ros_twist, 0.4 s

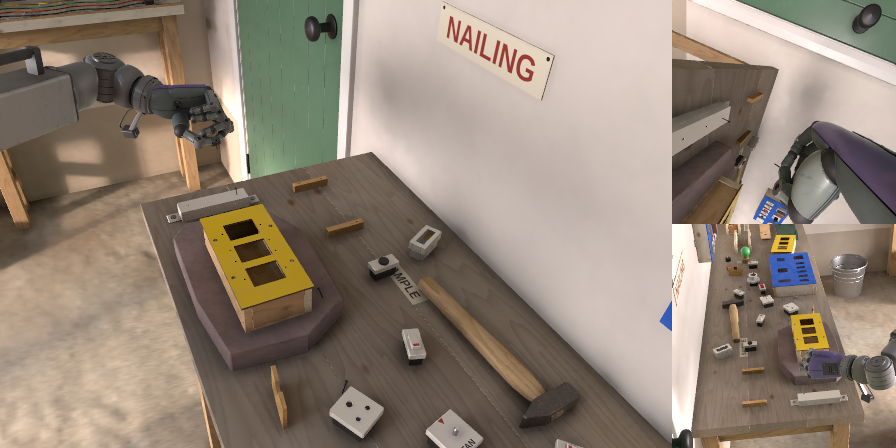R 737 309 141, 16 -94 -31, 99 16 2, 0, tips 18 43 103, 20 52 102, 6 34 92, -8 29 69, -17 31 61. Base. Camera 545 -482 601, 37 70 -62, 89 -44 3

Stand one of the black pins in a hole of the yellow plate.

twist: {linear: {x: 0.016, y: -0.162, z: 0.043}, angular: {x: -0.08, y: 0.00, z: 0.24}}
gripper: {position: 0.000}
thumb: {thumb_x: 0.000, thumb_y: 0.000, thumb_z: 0.000}
index: {index_x: 0.000, index_y: 0.000, index_z: 0.000}
middle: {middle_x: 0.000, middle_y: 0.000, middle_z: 0.000}
ring: {ring_x: 0.000, ring_y: 0.000, ring_z: 0.000}
little: {little_x: 0.000, little_y: 0.000, little_z: 0.000}
cmd_vel: {linear: {x: 0.000, y: 0.000}, angular: {z: 0.000}}
